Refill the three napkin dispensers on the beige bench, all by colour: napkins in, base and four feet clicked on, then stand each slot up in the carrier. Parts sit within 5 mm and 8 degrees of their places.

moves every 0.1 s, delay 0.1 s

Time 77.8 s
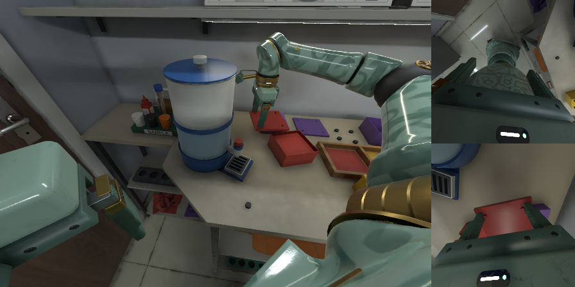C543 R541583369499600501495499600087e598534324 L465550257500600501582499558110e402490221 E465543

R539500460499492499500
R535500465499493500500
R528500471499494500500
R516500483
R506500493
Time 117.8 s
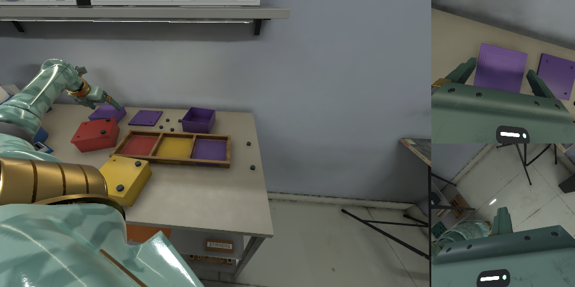C543 R629577176527587542584500446000e562556112 L373593405502587550600500496110e387556308 E542543

L500507499
L500503500
L500501500
hold
hold
L500500500500500500488
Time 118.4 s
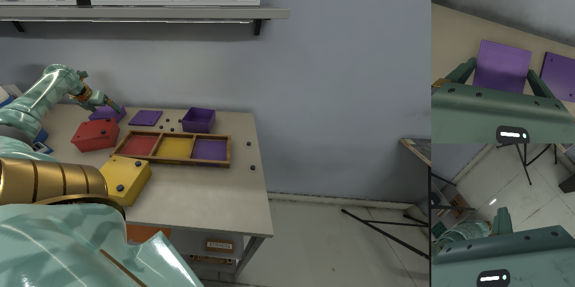C543 R629577176527587542584500446000e562556112 L373596405502587550600500496110e387557307 E542543

Le502505501
hold
hold
hold
hold
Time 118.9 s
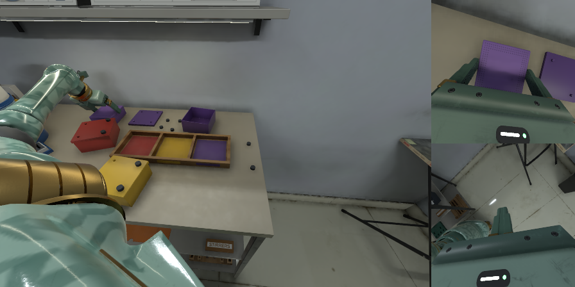C543 R629577176527587542584500446000e562556112 L373596405502587550600500496100e387558307 E542543

hold
L499500499
hold
L499500499
hold
L499500500
hold
L500499500
L500493500
L501484500
